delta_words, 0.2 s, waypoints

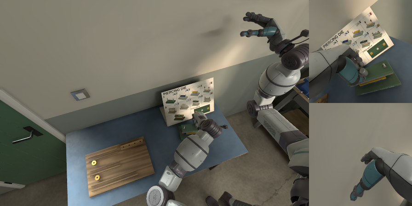R 414 415 701, -91 0 41, 41 -6 91, 119, tips 21 -14 152, 30 130 154, 6 130 155. L 272 999 479, -2 100 5, 23 5 -97, 34, tips 22 -31 153, 34 -85 155, 9 -85 155. Base. Camera 1156, -2 83 55, 100 3 0

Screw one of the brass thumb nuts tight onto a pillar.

R right 0 ccw 1t500500500i500500500m500500500 L up 26 tipaway 0 open 1t500500500i500500500m500500500 B500500500
